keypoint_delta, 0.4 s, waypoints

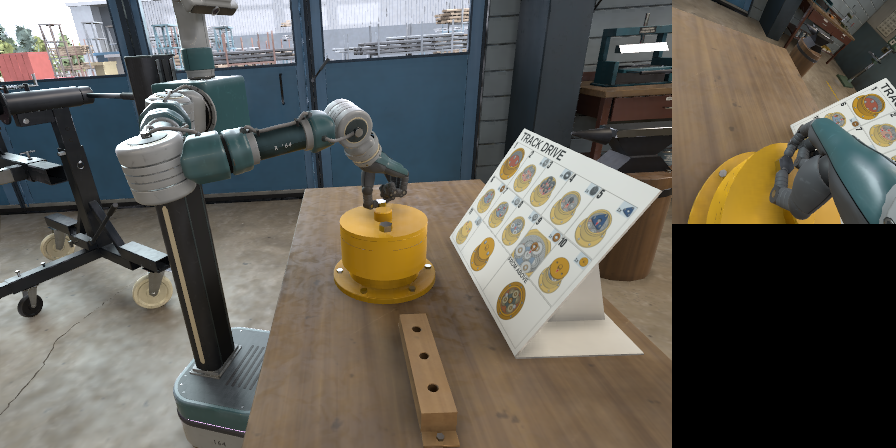R 77 319 802, -1 100 0, 74 1 67, 8, tips 17 30 106, 18 64 107, 6 44 72, -10 40 64, -21 39 58. Base. Camera 453, -2 40 92, 100 6 0

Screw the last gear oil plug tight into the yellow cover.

R498502499500501517498501478t503526484i506473482m500500496r500500496l501501497 B500500499
